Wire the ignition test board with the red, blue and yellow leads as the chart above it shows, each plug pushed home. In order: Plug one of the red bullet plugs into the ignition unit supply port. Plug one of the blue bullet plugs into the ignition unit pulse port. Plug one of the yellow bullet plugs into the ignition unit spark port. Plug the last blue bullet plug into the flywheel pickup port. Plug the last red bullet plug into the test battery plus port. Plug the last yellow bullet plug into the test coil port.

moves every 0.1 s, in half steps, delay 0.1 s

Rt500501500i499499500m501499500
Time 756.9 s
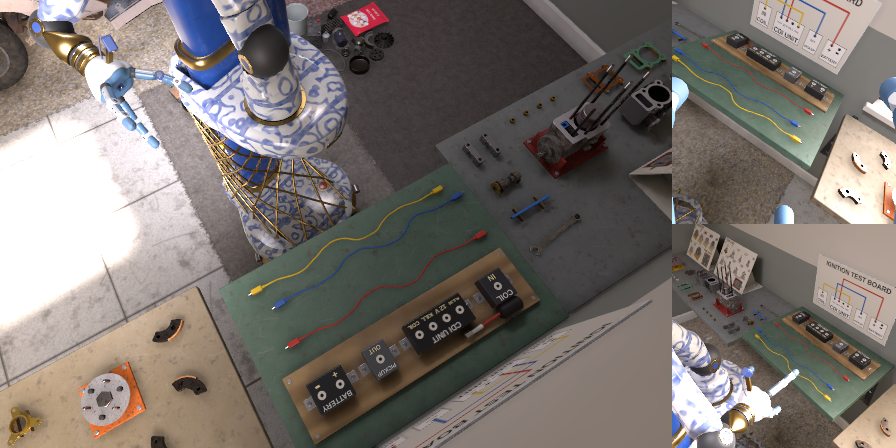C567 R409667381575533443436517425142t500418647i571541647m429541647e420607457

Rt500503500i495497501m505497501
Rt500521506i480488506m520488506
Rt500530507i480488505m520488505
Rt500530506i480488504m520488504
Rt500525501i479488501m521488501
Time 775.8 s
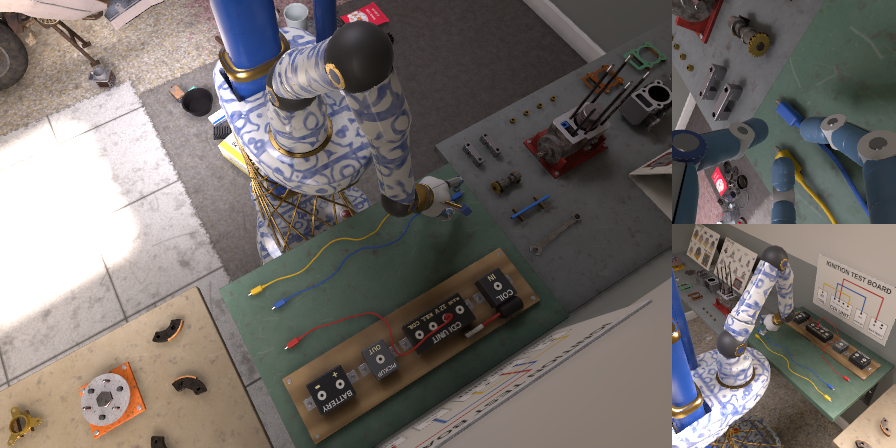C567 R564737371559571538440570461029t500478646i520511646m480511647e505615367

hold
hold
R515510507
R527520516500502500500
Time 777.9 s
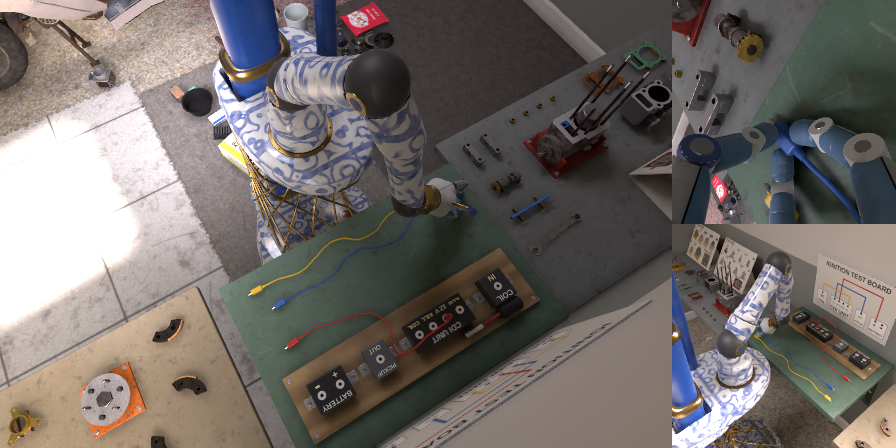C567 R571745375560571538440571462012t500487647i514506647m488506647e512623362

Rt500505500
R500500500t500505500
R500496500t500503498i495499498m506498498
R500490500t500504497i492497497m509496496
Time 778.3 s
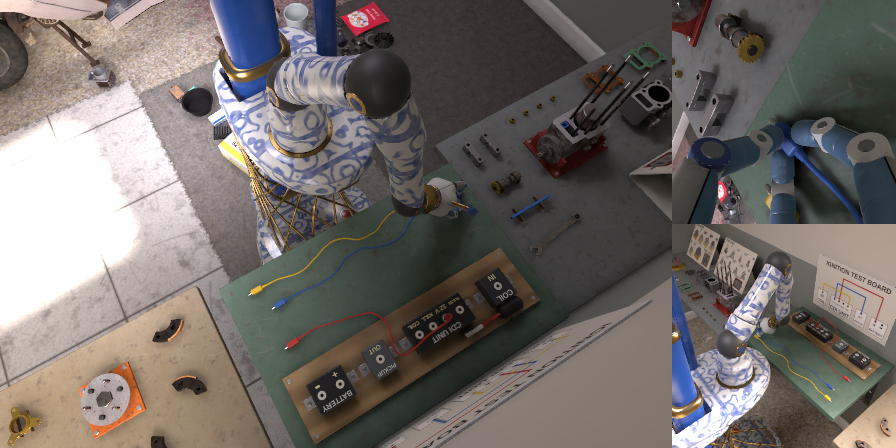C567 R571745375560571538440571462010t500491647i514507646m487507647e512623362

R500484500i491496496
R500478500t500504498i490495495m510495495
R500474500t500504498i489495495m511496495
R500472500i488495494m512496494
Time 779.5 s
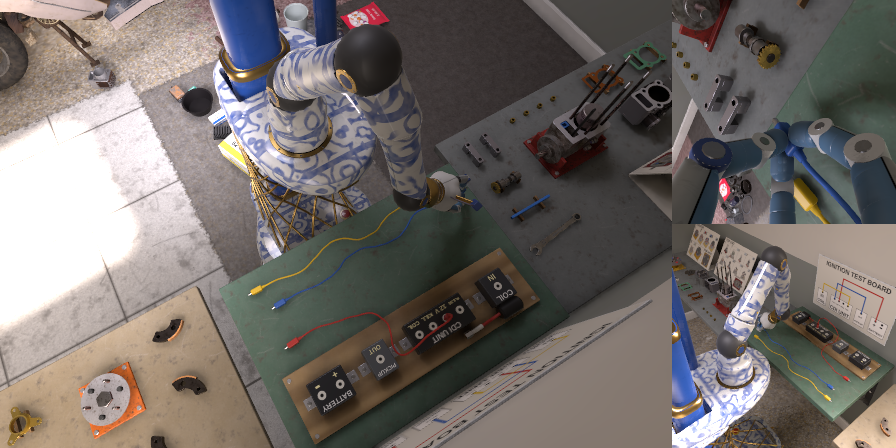C567 R571736374559571538440570462005t500494645i513505646m489505646e508617367

R489458465473484521500
R486464452464480525500
R485468447461478528500m516496492
R486472446459478530500
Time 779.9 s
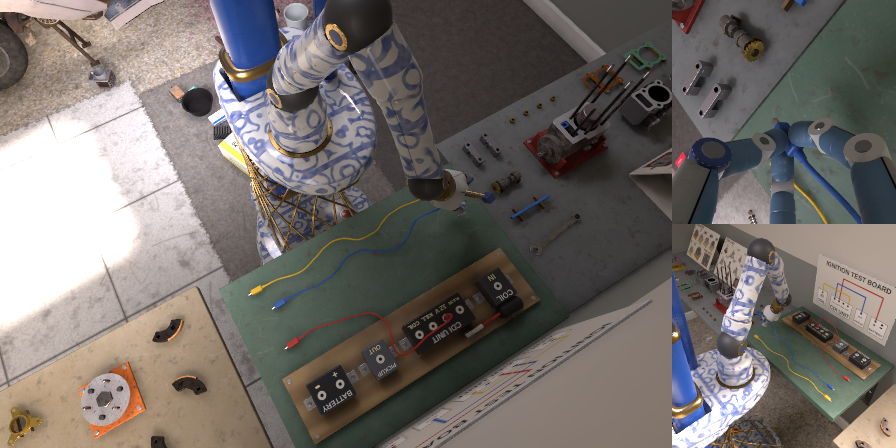C567 R568728367545585528437552442005t500494645i513505646m489505646e505608378

R486474444458478532500t500504498i484496492
R489476440456476531500
R492480437456476531500
R494484433456478531500
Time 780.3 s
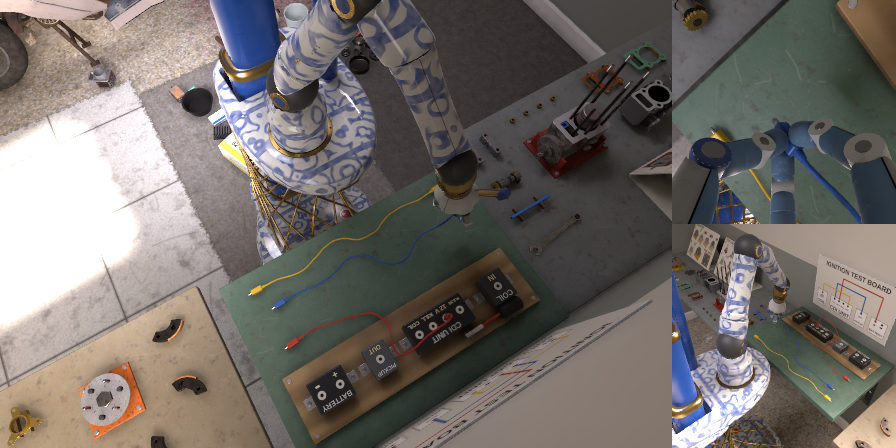C567 R564723354522597506441518421005t500494645i513505646m489505646e507605389

R498486428458478532500m516496491
R501488420456476531500
R505492415456476531500
R509496412456478531500
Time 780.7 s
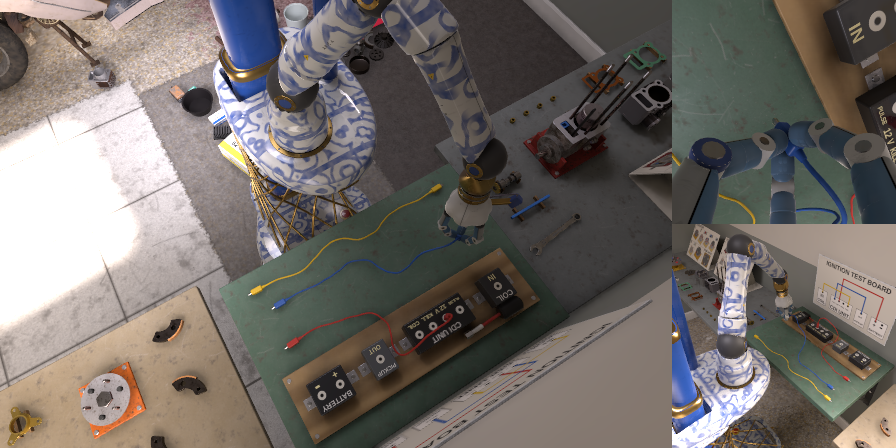C567 R563720337503598478455482413005t500494645i513505646m489505646e514608395

R512500408458478532500
R512502410461480528500t500503499i483496492
R509506414464482523500m517496491
R502514425471484518500
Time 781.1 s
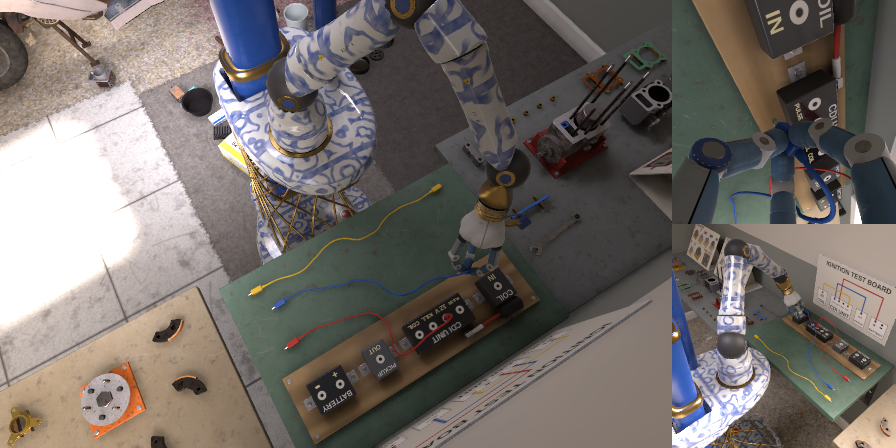C567 R565720318489587452474451417005t500494645i513506646m489505646e527616398

R498520434476488515500
R493522447483492511500
R492522463490494506500i483496491m517497491
R494514480495496503500
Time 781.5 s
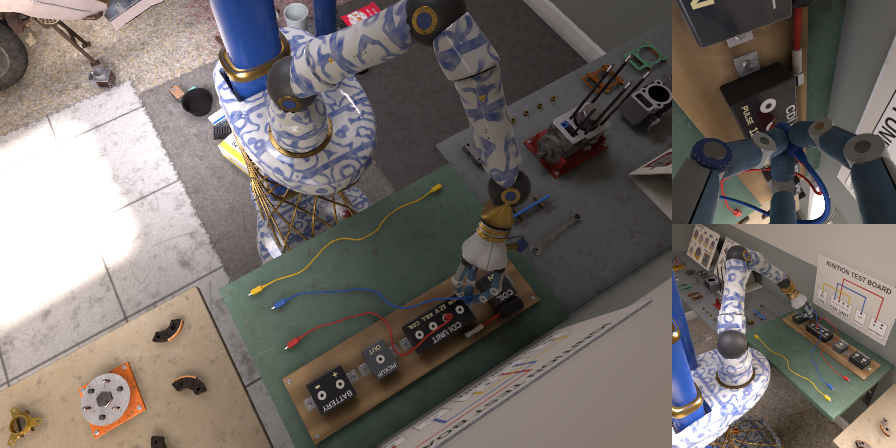C567 R565723305485578440486438423005t500494645i513506646m489505646e536625398

Rt500502499
hold
R498500500
hold
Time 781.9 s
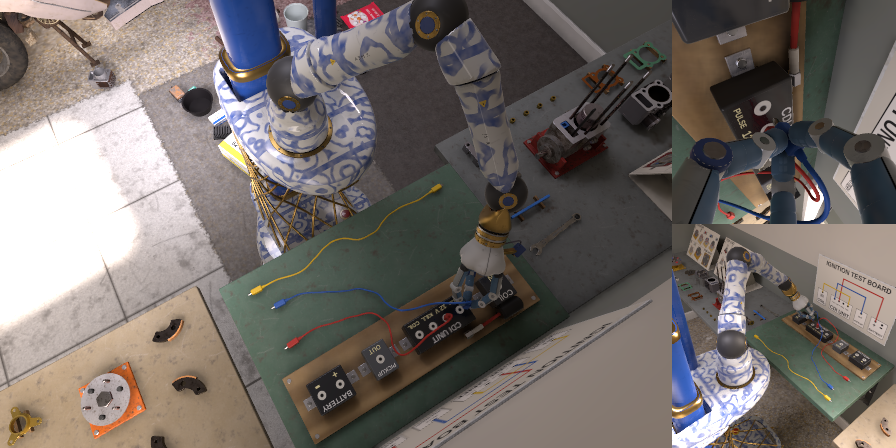C567 R564724304485577439487437424005t500494645i513506646m489505646e538627398

Ri482497491
hold
hold
R500504500
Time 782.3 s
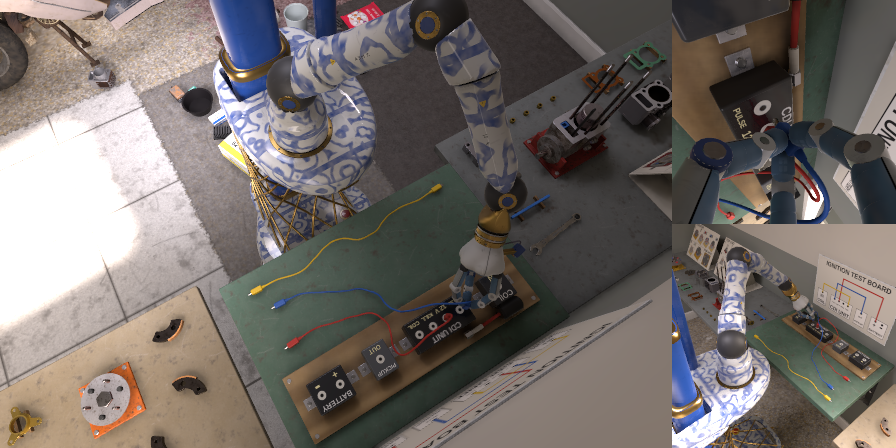C567 R564724304485577439487437424005t500494645i513506646m489505646e538627398

R498508500t500501500
R498514502
R496518501t500501499
R498516502
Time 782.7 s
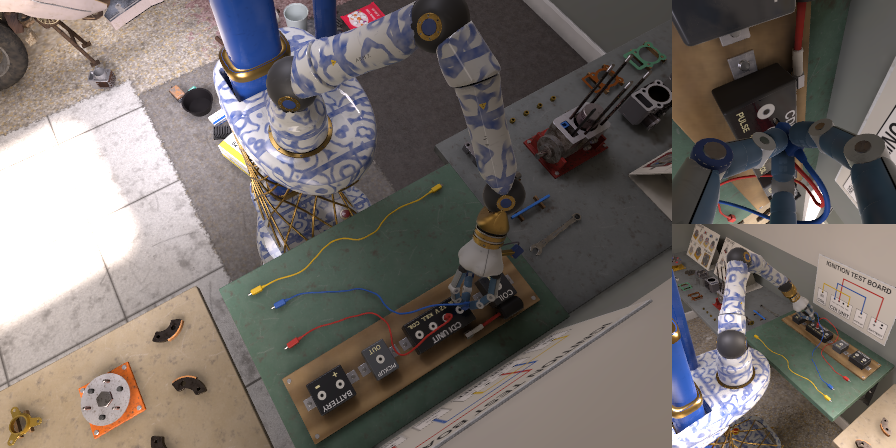C567 R564727304485577438487437424005t500494645i513506646m489505646e539628397

R498512500
R500508500
R500508500
R500510500
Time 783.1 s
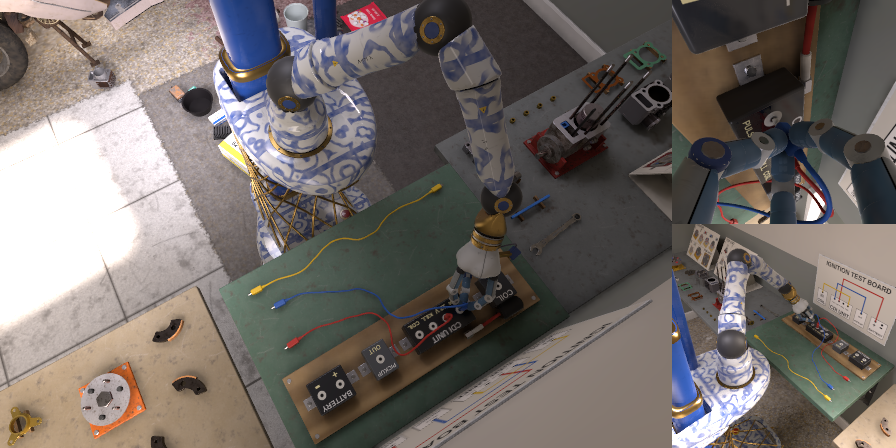C567 R564729304485577439487437424005t500494645i513506646m489505646e540630397

R500510500
hold
hold
hold
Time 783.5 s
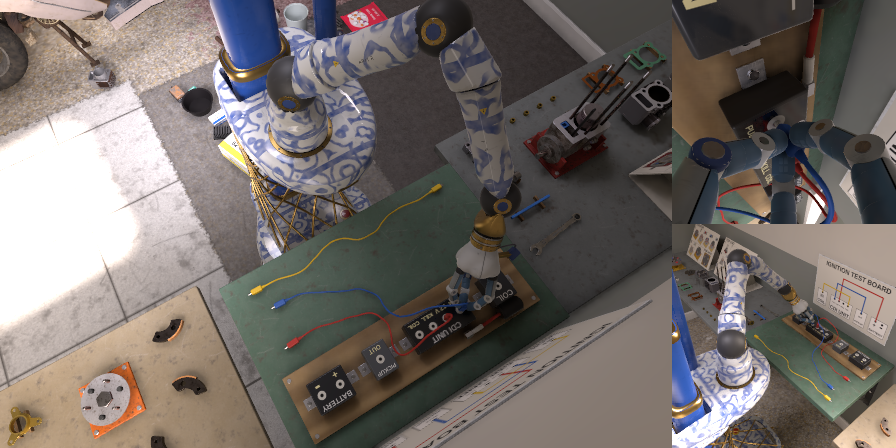C567 R564730304485577438487437424005t500494645i512506646m489506646e541631397

R498506500t500509496i472490481m527491482
R498508498t500518489i463484468m537485469
R498510498t500519487i461483464m538483465
R499512496m539483464
R499514496t500516489
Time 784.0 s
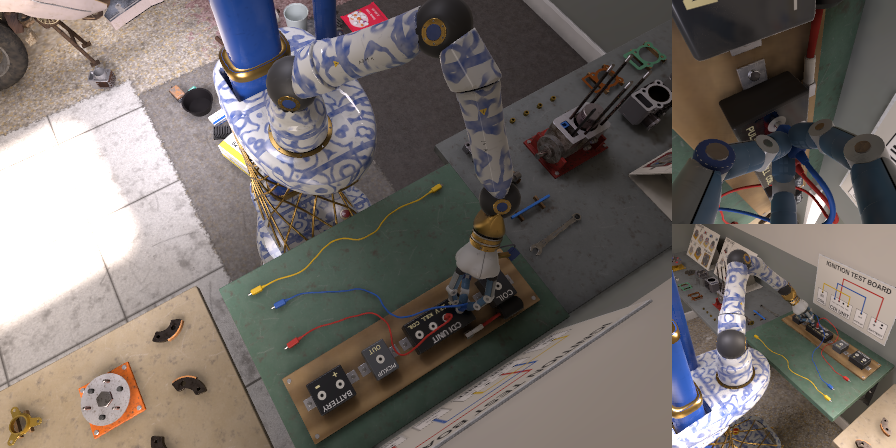C567 R564731304485577438487437424002t500498643i512506645m490506645e541631397

R499516496i462484466m538484467
R499518496t500515490
R499520496i462484467
hold
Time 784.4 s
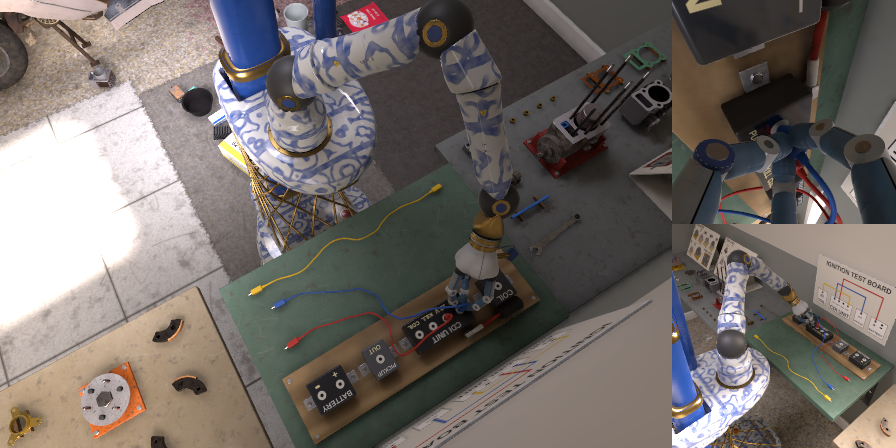C567 R564732304485577438487437424002t500498643i512506645m490506645e542632397

Rt500521484i466481470m534480469
hold
hold
hold
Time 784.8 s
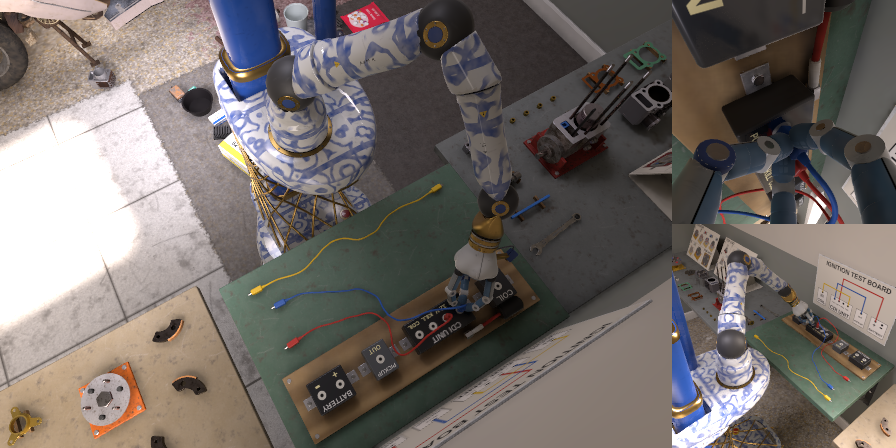C567 R564733304485577438487437424000t500500642i512506645m489504645e542633397

R499502496t500510493i480489488m520490487
R500494498t500500501i499500500m501500500
R500492498t500499500i501500500m500501500
R500494500t500499500i501501500m499501500
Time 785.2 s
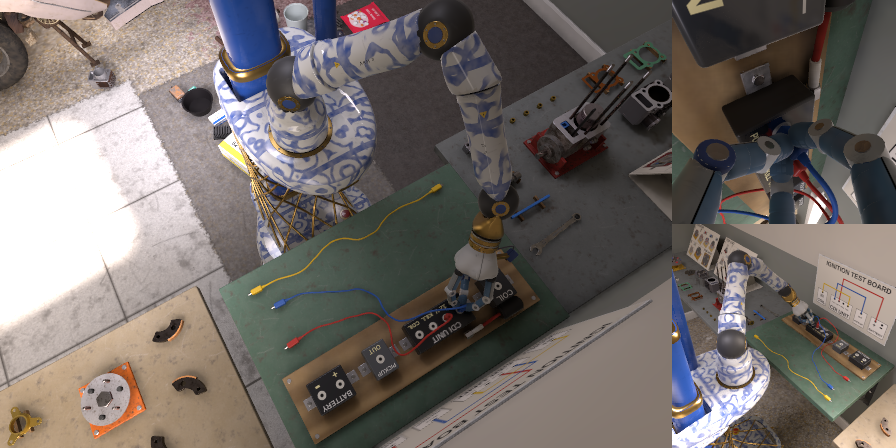C567 R564732304485577439487437424002t500499643i512506646m488504646e541632397

R501492504t500499499i501501499m500501499
R502486511t500498499i501502499m499501499
R505476522t500486502i507505500m493506500
R507464532t500484503i508506501m492507500
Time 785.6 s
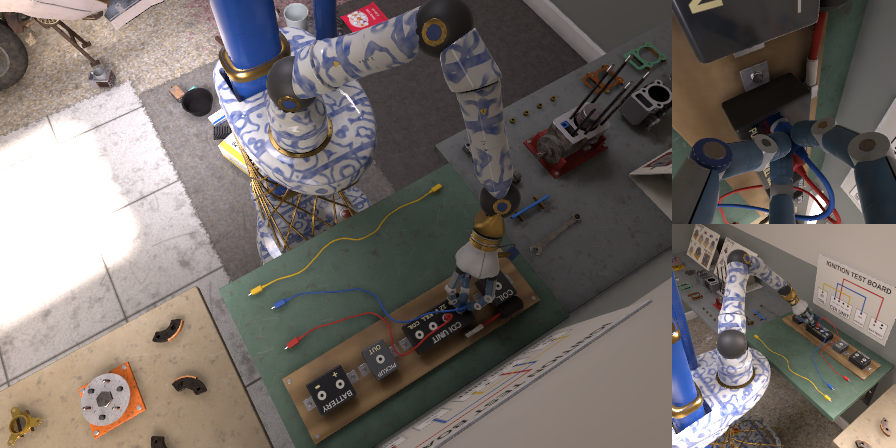C567 R564731305485577439487437424006t500497642i514507645m486506646e541631398

R506446546501498504500t500486503i505504501m495505501
R498436557504494509500t500492502i501501501m499502501
R465448546510482521500
R433468526515468534500
